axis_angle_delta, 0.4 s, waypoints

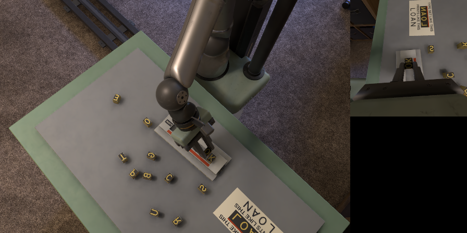R 386 284 929, -5 57 -82, 100 8 0, 23. Base. Camera 602 386 1747, -25 -27 -93, -73 69 0

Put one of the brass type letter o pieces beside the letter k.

position: 0.0 0.1 -1.8; rotation: 0.13 0.13 -0.98 0.1; gripper: 0.0
